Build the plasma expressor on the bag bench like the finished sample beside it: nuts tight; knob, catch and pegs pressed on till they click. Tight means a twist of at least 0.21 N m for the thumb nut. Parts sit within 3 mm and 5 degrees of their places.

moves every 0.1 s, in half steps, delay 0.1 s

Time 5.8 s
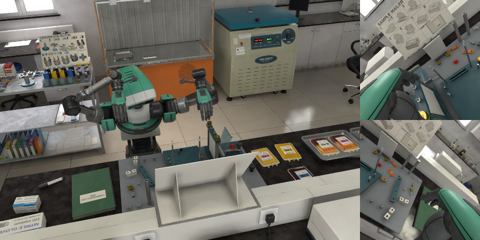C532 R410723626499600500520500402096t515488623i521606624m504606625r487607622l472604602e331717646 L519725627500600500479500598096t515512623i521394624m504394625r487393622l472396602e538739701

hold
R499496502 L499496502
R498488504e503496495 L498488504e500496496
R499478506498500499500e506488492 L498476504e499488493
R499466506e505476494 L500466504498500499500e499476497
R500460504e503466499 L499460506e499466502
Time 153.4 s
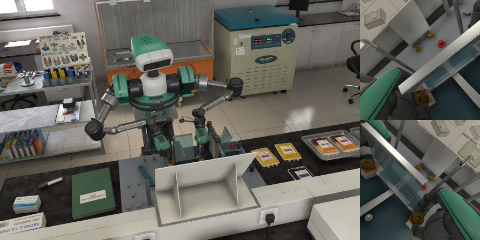C532 R471779601511599506541501409021t514530624i524566625m506566625r490540563l479539557e370745618 L516778611500599510492490599021t516471624i523435625m506435625r491460561l480461555e575716689

R501498498499482502500t501498500m500502500r500500502 L501500498499482502500t499501500i500499500m500499500
R501500498499428502500m500502500 L500500500500428500500t499502500i500498500m500498500e492504460
R499500497500396500500i500499500 L500500500500396500500r500500501l500500501
R499498497501388498500e440452503 L501498498498388499500
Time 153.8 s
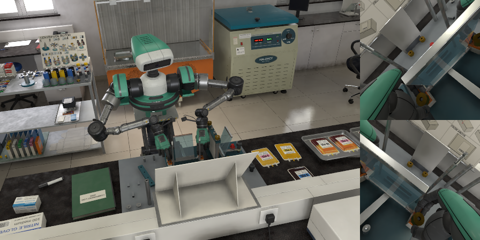C532 R471779601510599505543500410025t514527624i524567625m506568625r490540565l479539559e370744618 L516778611499599510490490599025t515473624i524433625m506434625r491460562l479461556e575716689

R500496496501400498500t500499500i500498500m500497500l500500501e465450493 L500500500499400497500t499497500i500503500m500503501r499500504l500500504
R502496496499438497500t501503500i500499500m500498500 L500498500499438497500t500494499i500502500m500501500r499500503l500500503
R500498500501490498500t501508499i500498500m500496499r500501498l500500498e496500503 L500500500501490498500t500489498i499505499m500503499r499499500l500499500
R498500504500550500500t501514497i499495499m500495498r500500497e510536512 L500500500502552501500t502485496i499505498m500505497r500500497l501500497
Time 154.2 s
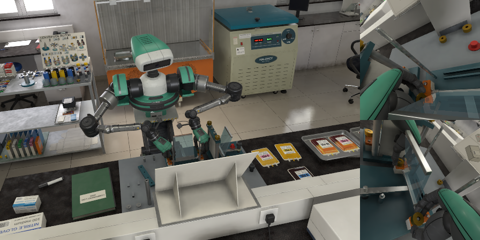C532 R471778600505599511588500453025t515526624i524566625m506566625r490540566l479539560e362735617 L516778611494600506433491574024t515473625i524435625m506434626r490460565l479461559e571719676

R498500504500596500500l501500497 L500500500502596501500i499505498r500500497l501500497
R501500503500618500500t502513497i499493498m500493498r500500497l501501498 L500500500500618500500t501485496i500506498m500506498r500500497l501499498
R502500501498616499500t502509498i499494499m500495499 L500498500498616499500t500489497i500505499m500504499l500500499
R502500501498578499500t501503500i500498500m500498500r500501500l500500501 L501498498497578501500t499497500i500502500m500502500r500500501
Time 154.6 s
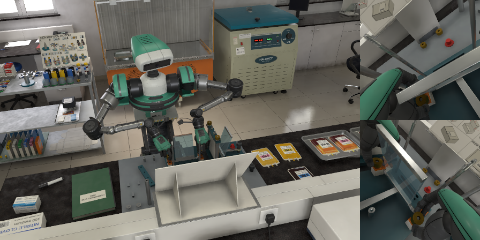C532 R470778601510599507554501416021t514529624i524566625m506565625r491540562l479540556e367743618 L516778611498599510478490597021t516471624i523435625m506435624r490460562l479461556e574716686

R500500500498528499500t501500500i500501500m500501500r500500502 L501498498499528502500t499501500i499500500m500499500l500501501
R501500498501462503500t501499500i500503500m500502500 L501500498499462502500t499501500i499499500
R501500498501412503500e436458503 L500500500500412500500t499501500i499498500m500498500
R499500497500384500500 L500500500500384500500i500499500
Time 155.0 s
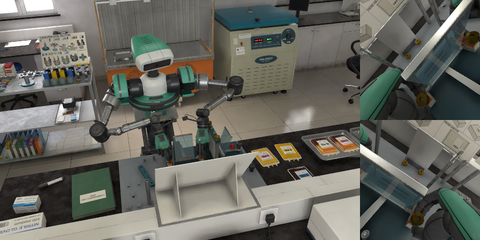C532 R471778601512599504533500405024t514527624i524567625m506566625r491540563l479540557e372747618 L516778611500599510502490599024t516473625i523434625m506434625r490460563l479461556e575716691

R499500497501382498500t501501500i500499500m500498500r499500503l500499502e447446497 L501498498500382500500t499497500m500500501r500500503l500500503
R502498496501416498500t501503500 L500500500499416497500t500496499
Rt501509498i500496499m500496498r500500501l500500501 Lt500491497i500503499m500503499r500500501l500499501
R499498502501526498500t501514496i499494498m500494497r500500497l501500497e502520510 L502498501501526498500t502486496i500505499m500505498r500500497l501499498
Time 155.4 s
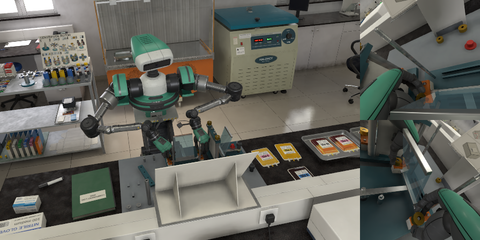C532 R471779600505599511587501450024t515527624i524567625m506566626r490540565l479539559e363737618 L516778611494600507435491576025t515473625i523433625m506433625r490460565l478461559e571720677

R498500504500580500500m500495498 L500498500502580501500t502485496i500506499m500506498
R498500504498614499500t501514496r500500497l501500497 L500498500500614500500m500505498r500500497l501499497
R501498503498622499500t502512497r500500498 L500498500499624502500t500487497r500500498l500500498
R500498500498596499500t501505499i500497500m500497499r500500499e569528489 L501498498497596501500t500494498i499502499m500502499r500500499l500500499
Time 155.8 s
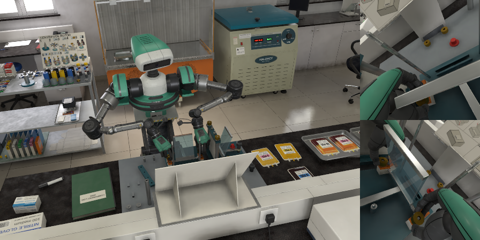C532 R471779601509599508561501421021t514530624i524566625m506566625r490540563l479539556e366743619 L516778611497599510469490595021t516470624i524435625m506434625r490460562l479460556e574718685

R500498500500550500500t501500500i501500500m500500499r500500501l500500501 L499498497497550501500t500501500i499500500m500501500r500500501l500500502
R501498498499488502500t500499500i500501500m500501500 L501498498500488500500t500501500i500499500m500499500l500500502
R501500498499432502500i500502500 L501498498500434500500t499501500i500499500m500498500
R499500497499396502500m500501500 L500498500500398500500
